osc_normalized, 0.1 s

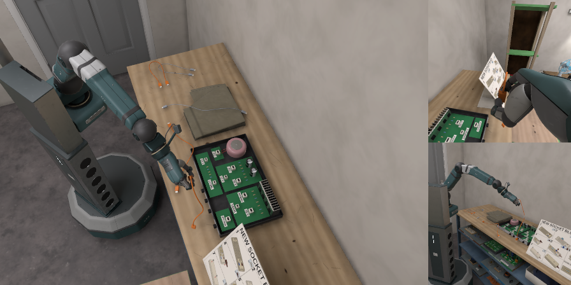R 3 -721 354, 42 -44 -79, -72 -69 1, 0, tips 18 36 106, 19 57 107, 6 45 63. Base. Camera -394 -1105 1410, 44 33 -83, 60 -80 0

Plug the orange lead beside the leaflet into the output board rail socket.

[0.000, 0.000, 0.000, 0.000, 0.000, 0.000, 1.00, 0.000, 0.000, 0.000, 0.000, 0.000, 0.000, 0.000, 0.000, 0.000, 0.000, 0.000, 0.000]
